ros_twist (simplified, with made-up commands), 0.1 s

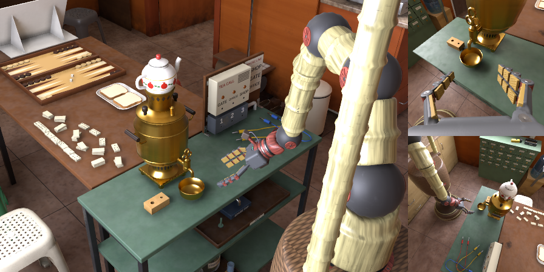R 607 -33 112, 50 52 -69, 72 -69 0, 112. Camera -384 671 1125, 69 -43 -58, -52 -85 2

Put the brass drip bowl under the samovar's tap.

twist: {linear: {x: -0.002, y: -0.014, z: 0.006}, angular: {x: 0.00, y: 0.00, z: 0.00}}
gripper: {position: 0.112}
